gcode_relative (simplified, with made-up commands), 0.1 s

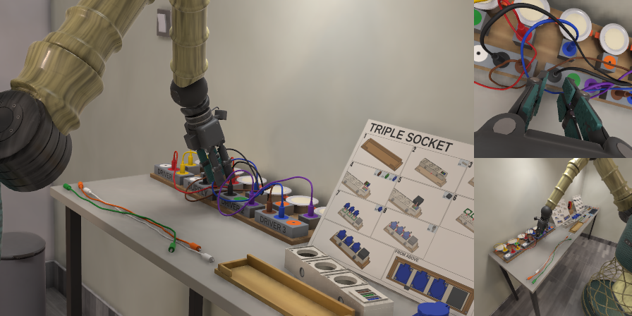R 788 -278 934, 32 -24 -92, -57 -82 1, 28. Camera -924 -935 1422, 91 33 -24, 35 -94 4

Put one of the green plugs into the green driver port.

G91 G1 X-3.0 Y1.7 Z21.4 A-0.6 B2.6 C0.5 S27.9
